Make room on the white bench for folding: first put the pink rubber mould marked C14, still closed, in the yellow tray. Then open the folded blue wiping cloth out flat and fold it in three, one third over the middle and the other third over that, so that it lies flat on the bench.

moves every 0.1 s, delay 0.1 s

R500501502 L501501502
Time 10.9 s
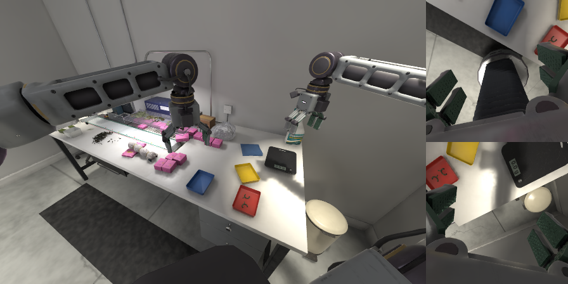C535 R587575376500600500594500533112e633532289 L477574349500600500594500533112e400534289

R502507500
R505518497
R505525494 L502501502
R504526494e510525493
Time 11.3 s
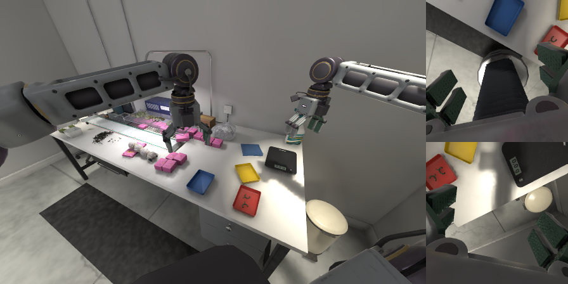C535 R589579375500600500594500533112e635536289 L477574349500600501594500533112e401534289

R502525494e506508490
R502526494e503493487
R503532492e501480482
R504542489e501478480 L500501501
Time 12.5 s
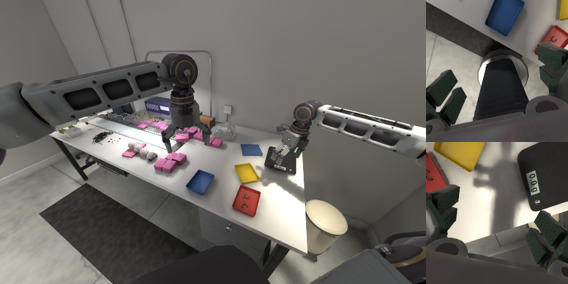C535 R580612376493600505589504545107e639554290 L477574349500600501594500533112e400534289

R490503515502497502500e495540509
R487504518503496502497e489546514
R484505521503495502500e485540517
R481504523503494502500e484528518
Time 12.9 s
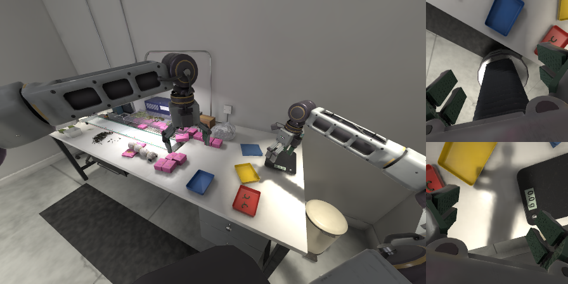C535 R575613382489599508586505550106e635574295 L477574349500600501594500533112e400534289

R480505523503493503500e484522517
R475506530505492504500
R468506538507490504495
R463507542508488504500
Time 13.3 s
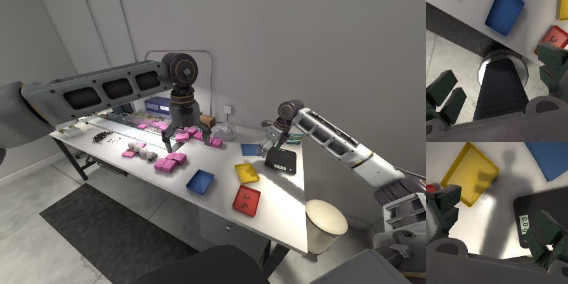C535 R564614394483598512579506560102e626587305 L477574349500600501594500533112e400534289

R463508542508488505500
R464507542509489505500
R464507542509489505495
R463507542509489504500
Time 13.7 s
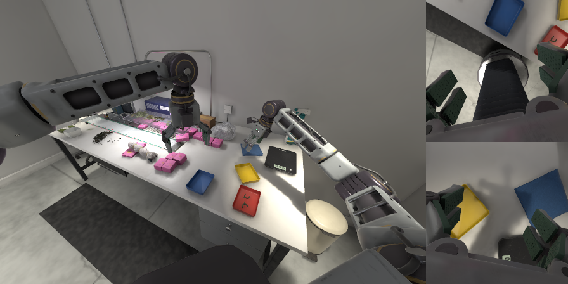C535 R548616411474595519567503574097e611595317 L477574349500600501594500533112e400534289

R463508543510489504500
R464508542510489504500
R464508542511489504495
R465507542511490503500
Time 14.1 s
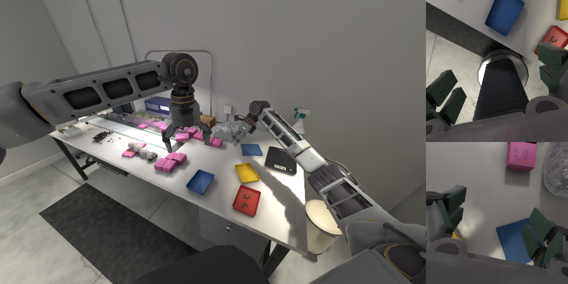C535 R531619429465590526553496585092e594597327 L477574349500600501594500533112e400534288

R466508542510491503500
R466513540510492503500
R469518537509493502500
R477520528506496501500
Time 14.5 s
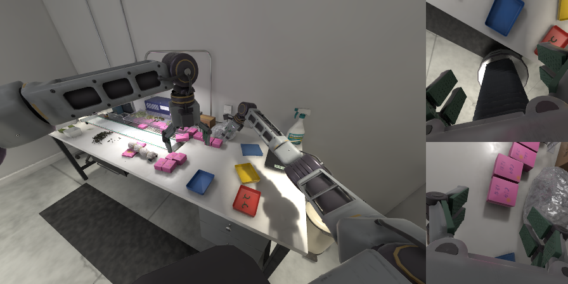C535 R516623446457584532540486590089e577593335 L477574349500600501594500533112e400533288

R486520519503499501500
R494515511
hold
R502504502
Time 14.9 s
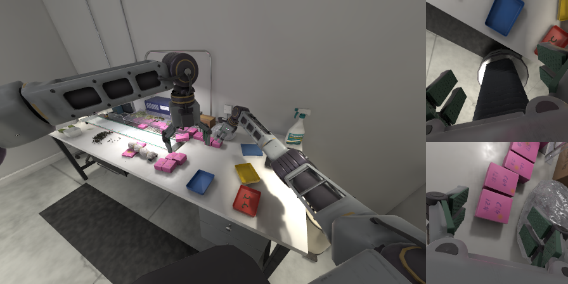C535 R510629452456583534538483591089e565590338 L477574349500600501594500533112e401533288

hold
R502502502500500500497
hold
R499504504
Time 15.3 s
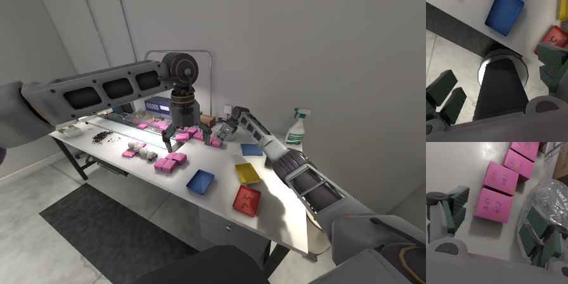C535 R510629452456583535538482591086e565590338 L477574349500600500594500533112e401533288

R494509509
R491514512500499500500
R491519511
R493521510
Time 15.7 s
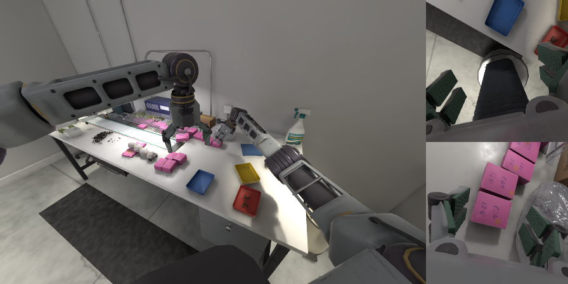C535 R507633455455583534537482591086e560587339 L477574349500600500594500533112e401533288

R496520507500500500500
R498518504
R501513503500500500500
hold
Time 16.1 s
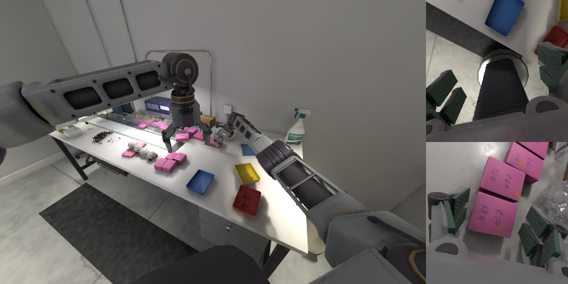C535 R506641456455583534537482591086e552583340 L477574349500600501594500533112e401533288

hold
R500502503500500500482
R500503503
hold
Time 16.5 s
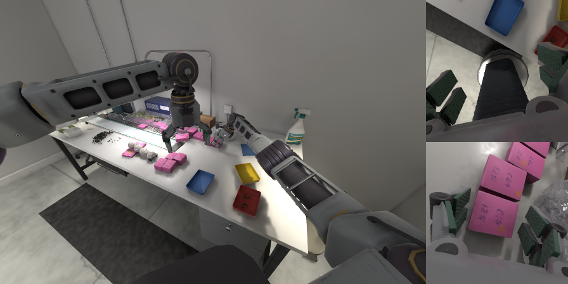C535 R506641457455583534537482591078e551583340 L477574349500600501594500533112e401533288

hold
R500503504500500500484
hold
R500504503
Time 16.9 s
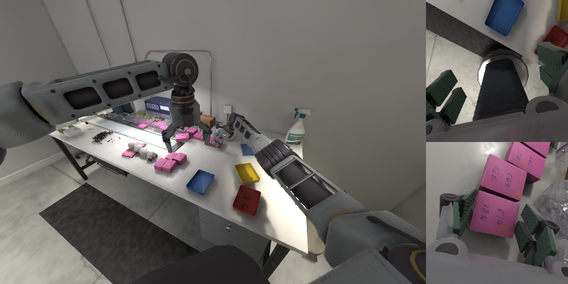C535 R506641457455583534537482591072e550582340 L477574349500600501594500533112e401533289

hold
R500505503
hold
hold
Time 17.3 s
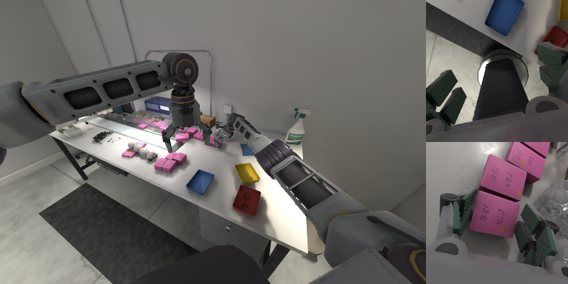C535 R506641457455583534537482591071e551582340 L477574349500600501594500533112e401534289

hold
R501496503
R502487501
R504478496499499500500
R506476491499498500500
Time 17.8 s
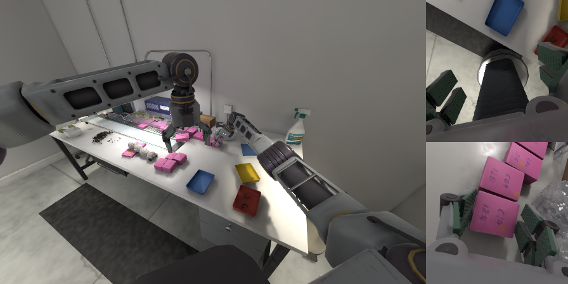C535 R506639456455583534537482591071e554584340 L477574349500600500594500533112e401533288

R509479486499496500500
R513489478498494500500e537517491
R516497472498492500500
R519500467498490500500
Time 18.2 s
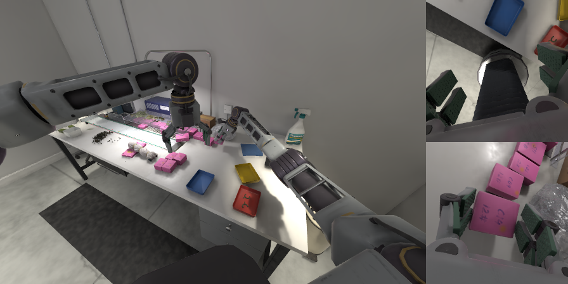C535 R510630449455584531532483593071e567591337 L477574349500600500594500533112e401534288

R522499460497488499500
R525499454497487499500
R526500453497486500500
R526500453496486501500
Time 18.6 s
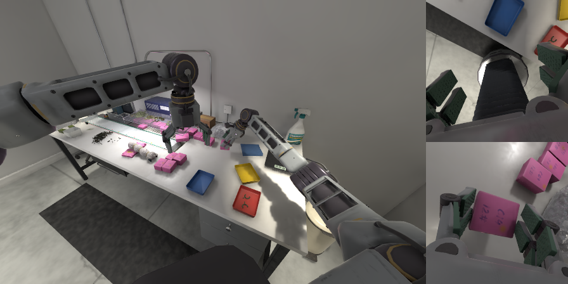C535 R519629432452585522517485597071e585600330 L477574349500600500594500533112e400534288

R526500453496486501500
R526500454497487501500
R526500453497487501500e541498473
R526500453497487502500
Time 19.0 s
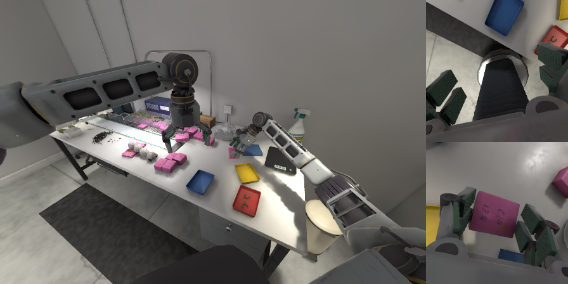C535 R530629411448585509498488599071e602603319 L477574349500600500594500533112e400534288

R525503455497487502500
R522507461498490502500
R517511471498494501500
R511511483499497501500
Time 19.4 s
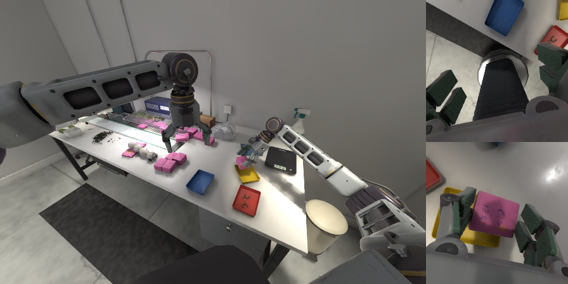C535 R540630391446584498481490598071e617601307 L477574349500600500594500533112e400534289

R505506494
hold
hold
hold
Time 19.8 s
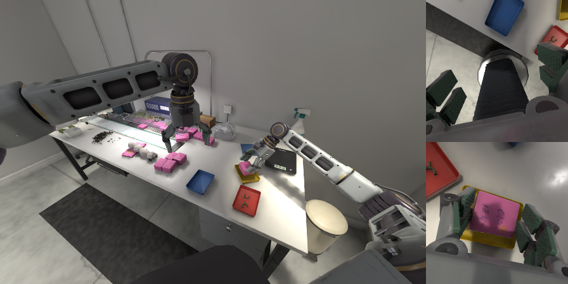C535 R543632386445584496479491597071e621600303 L477574349500600500594500533112e400534289

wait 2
R501502503
R502503503
hold
R501501502
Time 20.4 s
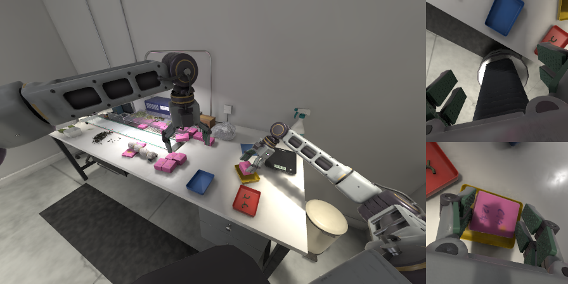C535 R543633387445584496479491597071e621600303 L477574349500600500594500533112e400534289

hold
hold
R501502501
R502507500502500502500
R502511499504500503500
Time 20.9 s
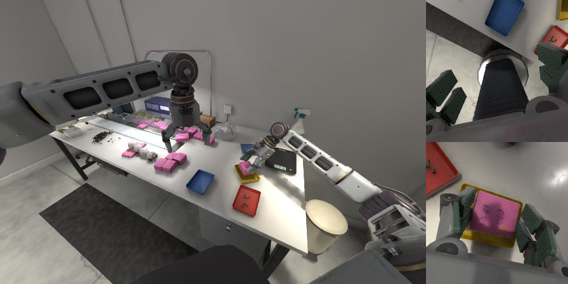C535 R543633387445584496479491597071e621600303 L477574349500600500594500533112e400534289

R502513498503501502500
R501513499502501501500
R501512501
R501511502501500501512
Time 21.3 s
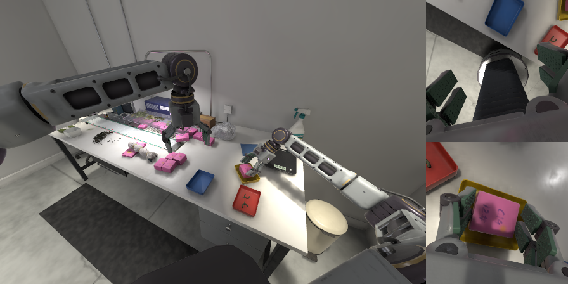C535 R544638386443582500480486597071e623601299 L477574349500600500594500533112e400534289

hold
hold
R500501501
hold
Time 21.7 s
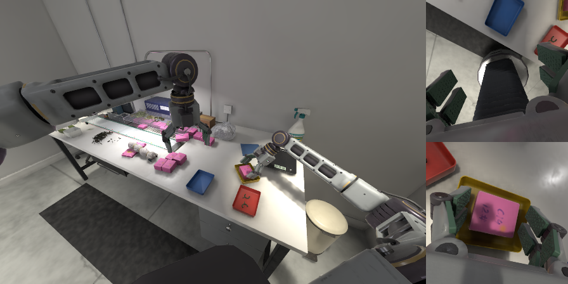C535 R544640386442582501480484597084e623602298 L477574349500600500594500533112e400534289

hold
R501491501
R501481502499501499495
R502474507497505498500
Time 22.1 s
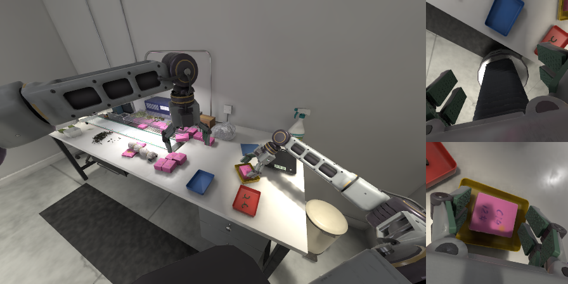C535 R544637386442582501480485597083e624601298 L477574349500600500594500533112e400534289

R503474512495510496492
R504480516495514495500
R504489517495516495494
R504495518495516496500
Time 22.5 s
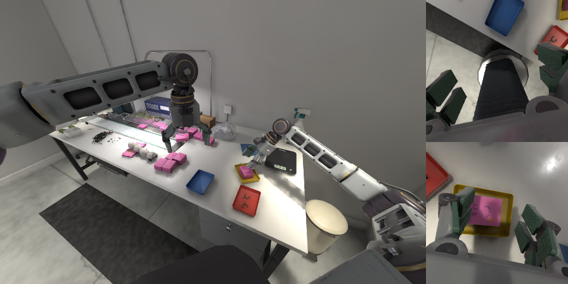C535 R545627391448585505496492600071e622598303 L477574349500600501594500533112e400534289

R504498518495516496495
R504500518495516496500
R504501518495517496495
R504502517496517496500
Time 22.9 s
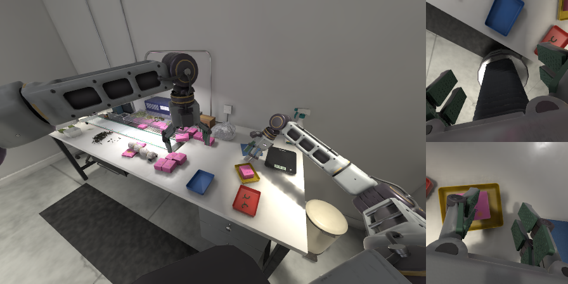C535 R547626398455589510520499598060e619598307 L477574349500600501594500533112e400534289

R504502517497517496494
R504502517497516497500
R504502518497517497495
R504502517498517497500
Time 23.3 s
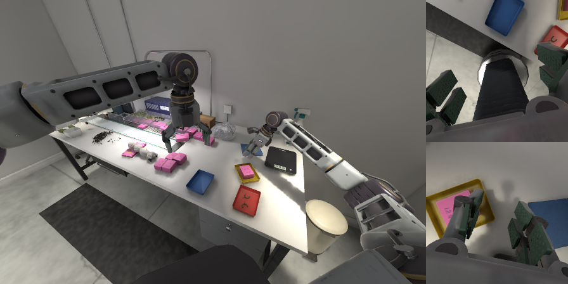C535 R548626405463592515544503590049e615598311 L477574349500600501594500533112e400534289

R504502517498517497495
R505502518498518498500
R504502518499518498495
R504502518500517498500
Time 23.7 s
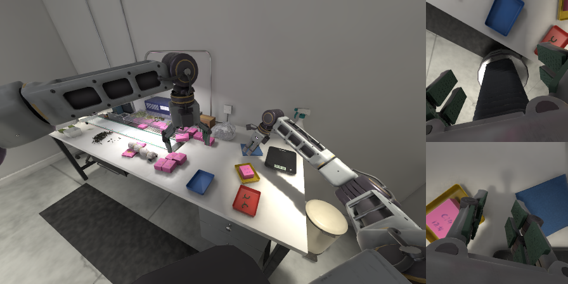C535 R550627413472594520566504575038e611598315 L477574349500600501594500533112e400534289

R504502517500517498494
R504503517500517499500
R504504518500518499495
R503505519500518499500
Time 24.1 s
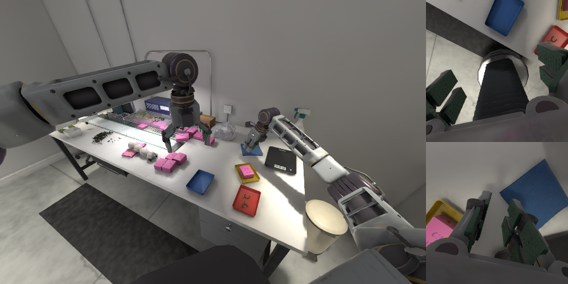C535 R551627420480594526583502555027e607598318 L477574349500600501594500533112e400534289

R502506520501517499495
R501510521502516499500
R500515522502516499500
R498518519501511500500
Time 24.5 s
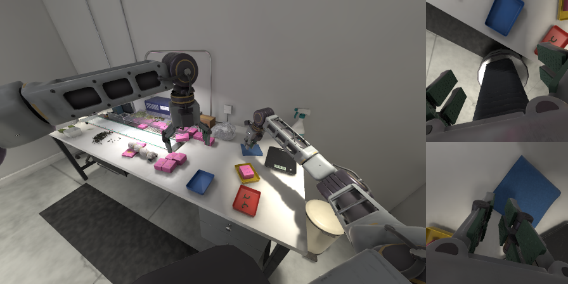C535 R552630428489594531595500532019e601599322 L477574349500600501594500533112e400534289

R496519514501505500500
R498513508
hold
hold
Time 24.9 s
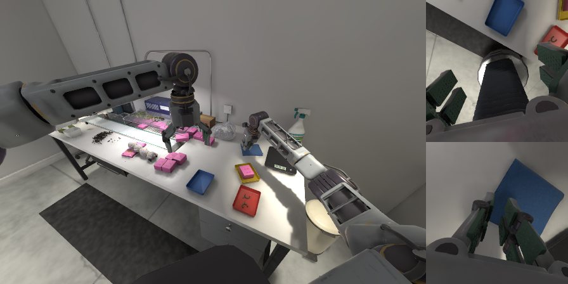C535 R551636433492594533597500524019e595601325 L477574349500600500594500533112e400534288

hold
R499510505
R497517508500499500500
R497519507
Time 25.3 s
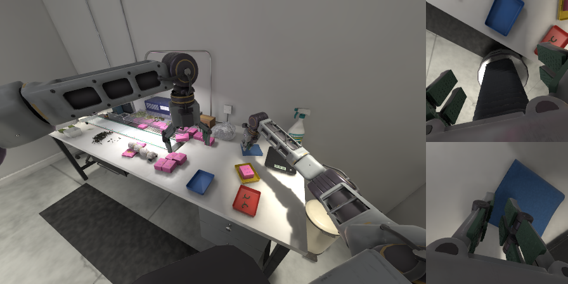C535 R550638434492594533597500525019e595601325 L477574349500600501594500533112e400534289

R499517504
R500515502
R500511502
R501508501
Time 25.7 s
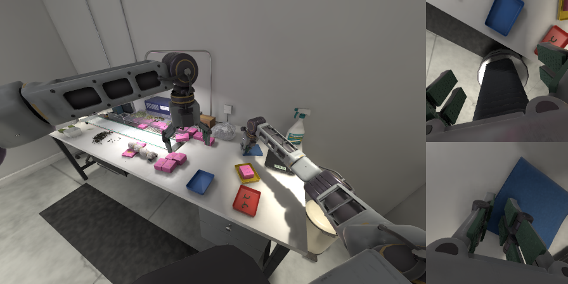C535 R549644435491594533597500526019e593603325 L477574349500600501594500533112e400534288

hold
hold
hold
R502503502499500500494
R503503502499500500491
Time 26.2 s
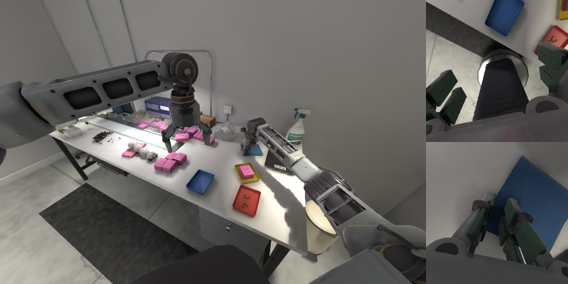C535 R550645435492594533597500526019e593603325 L477574349500600501594500533112e400534289

R503503502
R503503502500500500497
R503503502
R503503502500500500495
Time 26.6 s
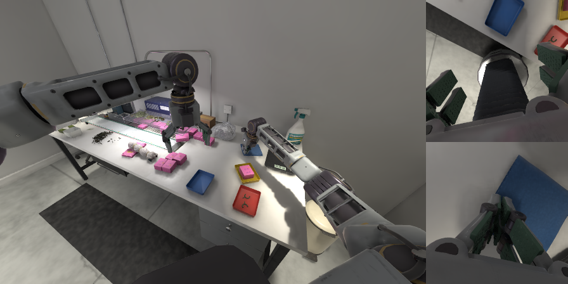C535 R551646435492594533597500526003e592603325 L477574349500600501594500533112e400534289

R503503502
R503503502
R502503502
hold
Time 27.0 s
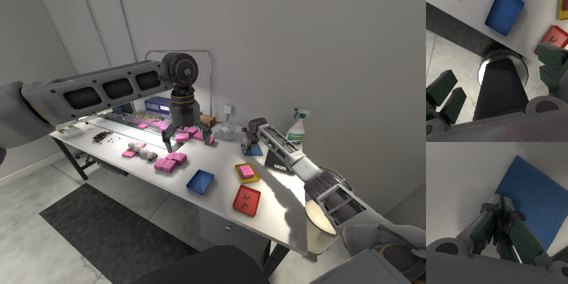C535 R552646436491594533597500526002e593603325 L477574349500600501594500533112e400534289

hold
R495499501 L499508506502502500493
R487496500 L498517511504505499478
R476497499500501500500e495499502 L495527517507508499500
R469499498500503500500 L493532522509510499470
